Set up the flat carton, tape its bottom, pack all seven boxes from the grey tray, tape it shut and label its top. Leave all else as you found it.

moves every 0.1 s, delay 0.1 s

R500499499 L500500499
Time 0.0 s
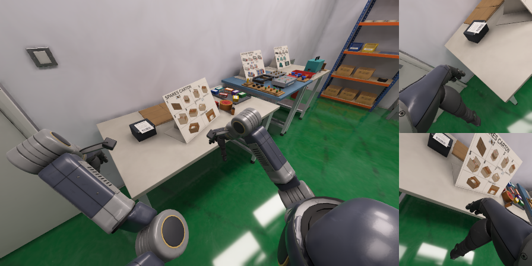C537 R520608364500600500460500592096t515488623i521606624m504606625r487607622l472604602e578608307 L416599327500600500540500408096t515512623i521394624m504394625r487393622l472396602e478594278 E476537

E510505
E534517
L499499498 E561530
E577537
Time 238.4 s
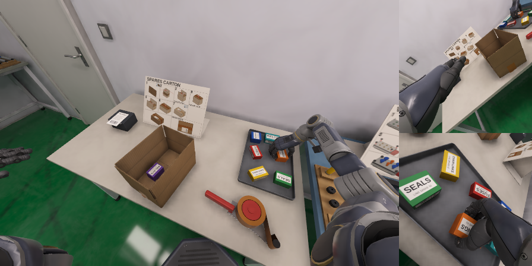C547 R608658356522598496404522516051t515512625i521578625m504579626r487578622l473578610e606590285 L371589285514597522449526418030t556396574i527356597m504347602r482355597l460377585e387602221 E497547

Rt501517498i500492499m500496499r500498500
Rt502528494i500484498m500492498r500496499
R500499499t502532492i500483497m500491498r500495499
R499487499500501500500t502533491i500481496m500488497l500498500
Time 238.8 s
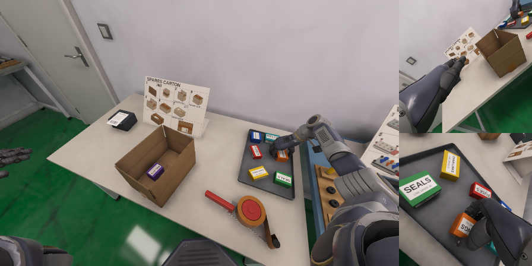C547 R608658356522598496404522516049t516514625i521578625m504578625r487577622l473575610e606590285 L371589285514597522449526418030t556396574i527356597m504347602r482355597l460377585e387602221 E497547

R497466499500503500500t501532492l500497500
R493450498500506500500t500530493
R486446496500511500500t500528494i499482497m501490498r501496499l500500499e515487487
R482448495500514500500t499525494i500485497m501491498e514487487
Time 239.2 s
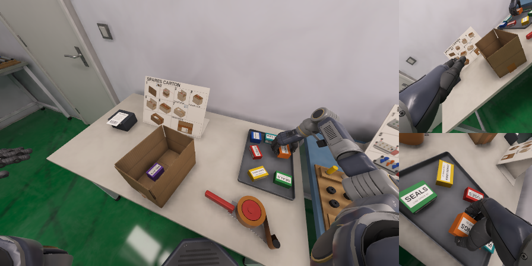C547 R607645356522597495405522520047t516515624i521577625m503577625r487577622l473574610e609588282 L371589285514597522449526418030t556396574i527356597m504347602r482355597l460377585e387602221 E497547

R482449495500515500500t499522496i500487498m501492499e511487491
R482449497500515500500t498520496r500498500l500499500e508486495
R482449496500515500500t499519497i499488499m500493499l500498501e507484498
R481449496500515501500t499519497m500493498e506483499
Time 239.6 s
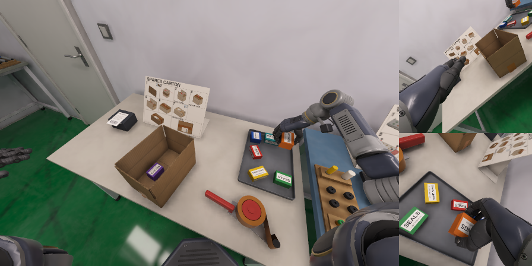C547 R599623355521597491412523541048t516514624i521577625m504577626r488577621l473575609e615582277 L371589285514597522449526418030t556396574i527356597m504347602r482355597l460377585e387602221 E497547

R480450495500515501500i500489498e505482500
R473458494500516500500t499519497l500499500e503485502
R462470492500517500500e501490503
R453483490499517500500e499496504
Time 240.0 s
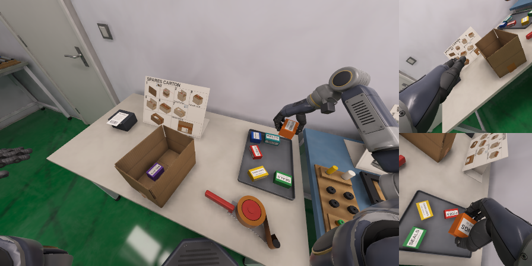C547 R589602353518597487423522560048t515514624i521577625m504577626r487577622l472574610e617575277 L371589286514597522449526418030t556396574i527356597m504347602r482355597l460377585e387602221 E497547

R449493489499517500500t500522496i500489498r500497499e496500508
R448498489500518501500e495502509
R448500489500518501500e493499513
R448499488500517501500t500523496i499488498m500493498l501499500e490496518
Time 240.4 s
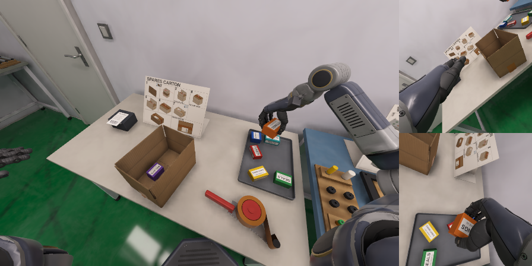C547 R567598348514597482441523578048t515514624i521577625m504577626r487577621l472574609e616574280 L371589286514597522449526418030t556396574i527356597m504347602r482355597l460377585e387602221 E497547

R448499488500517500500r501498500e486494524
R448499489500518500500e483490528
R448500489500518501500i500487498
R448499488500517501500l500500499
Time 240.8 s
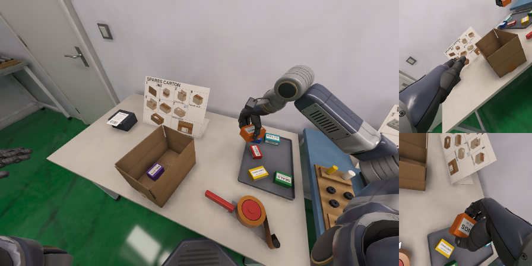C547 R544598344509597479463523590048t515514624i520577625m504577626r488577621l473574609e610571290 L371589286514597522449526418030t556396574i527356597m504347602r482355597l460377585e387602221 E497547

R448499488500517500500
R449499488500517500500e461486535
R448499488500517501500l500498500e456486533
R448499488500518500500e451480531
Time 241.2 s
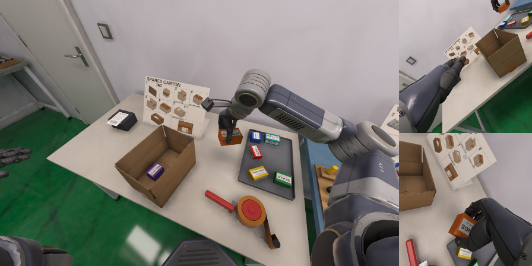C547 R521598339503597478487522597048t515514624i521577625m504577626r488577622l473574609e596566305 L371589285514597522449526418030t556396574i527356597m504347602r482355597l460377585e387602221 E497547

R449499488500518500500e451466525
R449499488500517500500e449462519
R449499488500517501500e444467514
R449499488500518501500e441478510
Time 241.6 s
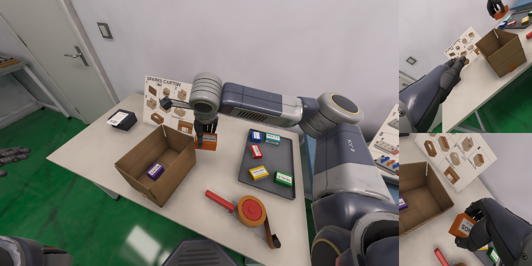C547 R498597334498597478513522597048t515514624i521577625m504577626r488577622l473574609e574553316 L371589285514597522449526418030t556396574i527356597m504347602r482355597l460377585e387601221 E497547

R450499488500518501500e439479504
R449500488500517500500e438486499
R449500488501517500500e438488493
R455509489501515500500e444494490
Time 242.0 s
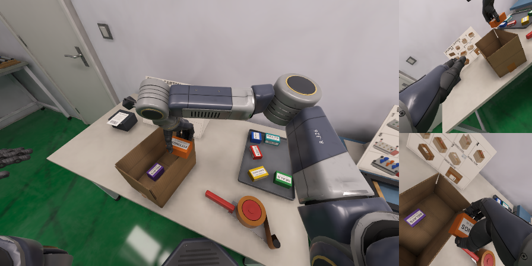C547 R475598329492597479538523590048t515514624i521577625m504577626r488577622l473574609e548545318 L371590285514597522449526418030t556396574i527356597m504347602r482355597l460377585e388602221 E497547

R465524491500511501500e458508492
R479540494500506501500e472520496
R493549498
R500552500500501501500
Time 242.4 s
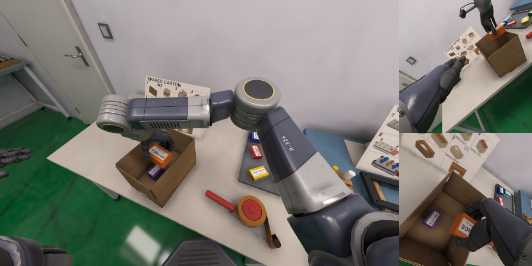C547 R459608326488597481553522582048t515514624i521577625m504577626r488577622l473574609e529547315 L372589286514597522449526418030t556396574i527356597m504347602r482355597l460377585e388602222 E497547

R502553499e497528501
R501552498e495531499 Le500500501
R501552498e494534497
R501551499e495529496
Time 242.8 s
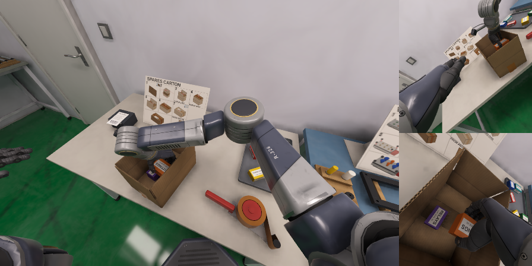C547 R458632326488597481553523581048t515514624i521577625m504577626r488577622l473574609e527560316 L372589285514597522449526418030t556396574i527356597m504347602r482355597l460377585e388602221 E497547

R502547499
R502537499
R501526499
R501515500
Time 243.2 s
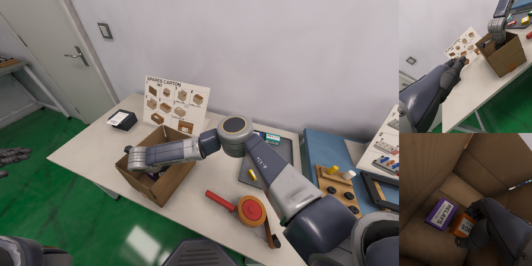C547 R459652326488597481553523581048t515514624i521577625m504577626r488577622l473574609e525572314 L372589285514597522449526418030t556396574i527356597m504347602r482355597l460377585e388602221 E497547

R501505499
hold
R501499499
hold
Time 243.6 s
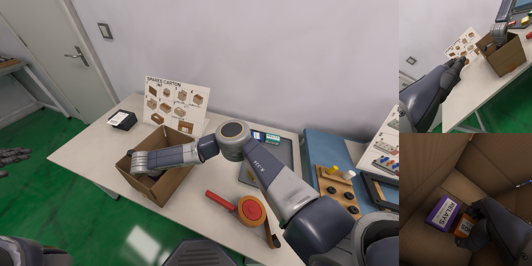C547 R459656326488597481553523581048t515514624i521577625m504577625r488577622l473574609e524574313 L372589285514597522449526418030t556396574i527356597m504347602r482355597l460377585e388602222 E497547

hold
hold
R502499499
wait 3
Rt499512499i500494499m501496499r500499500l501499500
Rt499500500i500499500m500499500r500500501l500501500
Rt500499500i500502500m500502500r500502500l500502500
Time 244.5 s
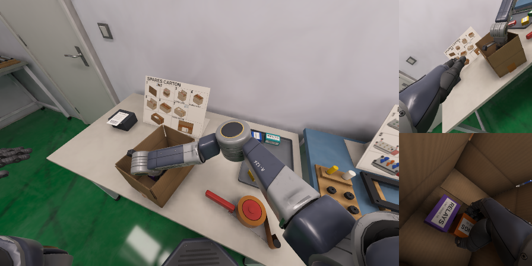C547 R459656326488597481553523581048t515514624i521577625m504577626r488577622l473574609e525574313 L372589285514597522449526418030t556396574i527356597m504347602r482355597l460377585e388602222 E497547

Rt500498500i500503500m500503500r500503500l500503500
Rt500497500i500504500m500504500r500504499l500504500
Rt500493500i500508500m500508500r500508500l500511500
Rt500494500r500508500l500513500
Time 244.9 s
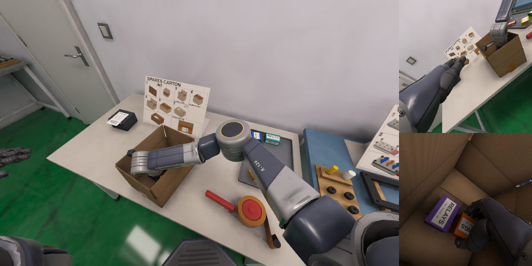C547 R459656326488597481553523581054t515511625i521580625m504580626r488580622l473577609e525574313 L372589285514597522449526418030t556396574i527356597m504347602r482355597l460377585e388602222 E497547

Rt500497500i500505500m500505500
Rl500503500
hold
Rl499500500
hold
R501488499
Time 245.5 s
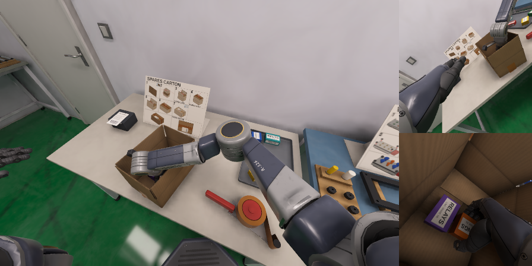C547 R459656326487597481553523581066t515506625i521587625m504587626r488587622l473589609e525574313 L372589285514597522449526418030t556396574i527356597m504347602r482355597l460377585e388602222 E497547

R501468499e501482504
R501452499e504472506
R501447499e503472505
R501446499e505473504
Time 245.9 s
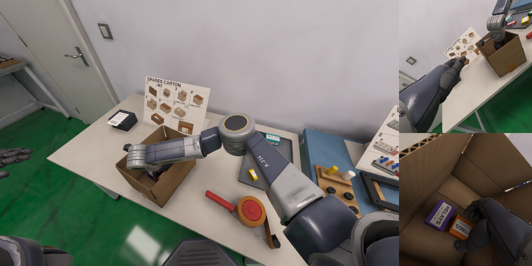C547 R459645326487597481553523582066t515506625i521587625m504587626r488587622l472590609e526567315 L372590285514597522449526418030t556396574i527356597m504347602r482355597l460377585e388602222 E497547

R501446499e503473502
R501447499e501472500
R501446499
R507448499500498500500
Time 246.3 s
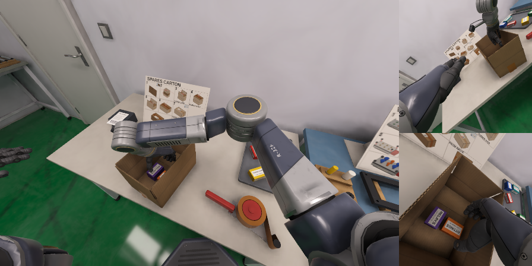C547 R459621326487597481553523581066t515506625i521587625m504587626r488587622l472590609e528555316 L372589285514597522449526418030t556396574i527356597m504347602r482355597l460377585e388602222 E497547

R516451500501496501500
R528462501501494502500e533478505
R542476502502492503500e548483506
R551488502502491504500e558491504
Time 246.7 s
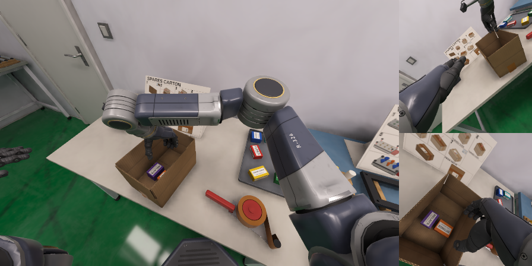C547 R465601326487597482548522585066t515506625i521587625m504587626r488587622l472590609e537545317 L372589286514597522449526418030t556396574i527356597m504347602r482355597l460377585e388602222 E497547

R554496502501490503500t500501500e563498500
R554498503501490503500e564502495
R554499503502491503500e565504489
R554500502502491503500e564506482
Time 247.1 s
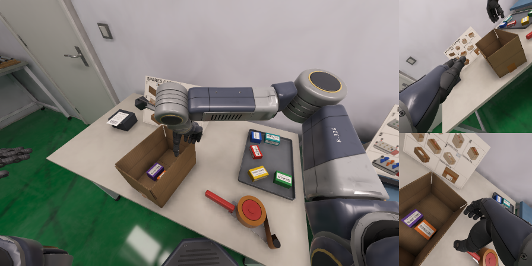C547 R487598328484597483535522591066t515506625i521587625m504587626r488588622l472590609e564543317 L371589285514597522449526418030t556396574i527356597m504347602r482355597l460377585e388602222 E497547

R554500502501491503500e566506474
R554500502501491503500
R555500503502491503500
R555500503502491504500e558518452
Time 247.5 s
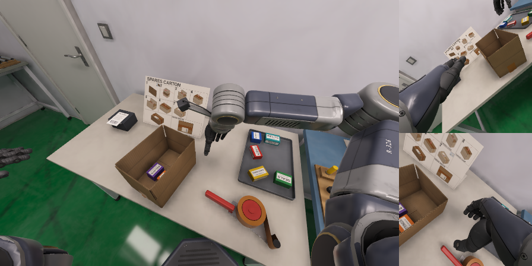C547 R511598329482597483521521596066t515506625i521587625m504587626r488588622l472590609e593546306 L371589285514597522449526418030t556396574i527356597m504347602r482355597l460377585e388602222 E497547

R554500503502491504500e551519447
R554503502502491503500e543522444
R553509502502491503500e535527443
R550518502502491503500e525530445
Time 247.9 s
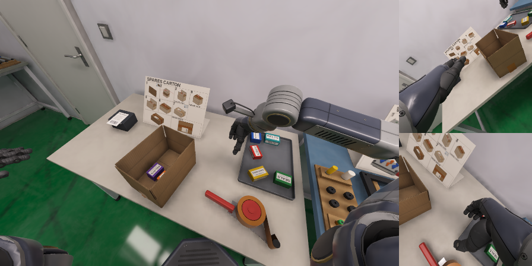C547 R533599331479596483506519598066t515506625i521587625m504587626r488588622l472590609e616555283 L371589286514597522449526418030t556396574i527356597m504347602r482355597l460377585e387602222 E497547

R545527502502491503500
R540534502502490503500
R536540502502490503500
R533542502502491503500e499531467
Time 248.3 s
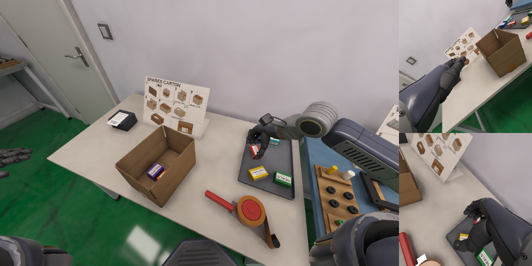C547 R553610332476596482491516598066t515506625i521587625m504587626r488588622l472590609e624570261 L371590286514597522449526418030t556396574i527356597m504347602r482355597l460377585e387602222 E497547

R532543501502491503500e497526471
R532542501502491503500
R533542501502491503500
R525533501502493502500
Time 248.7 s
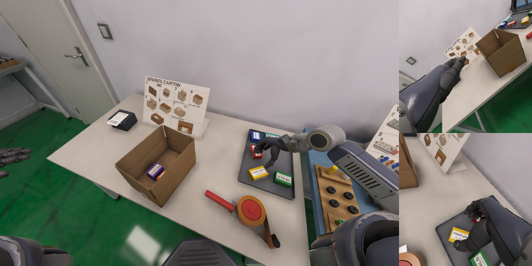C547 R567628333474595481477513596066t515506625i521587625m504587626r488588622l472590609e622582248 L371589286514597522449526418030t556396574i527356597m504347602r482355597l460377585e387602222 E497547

R512516500
R503502499501499499500
hold
hold
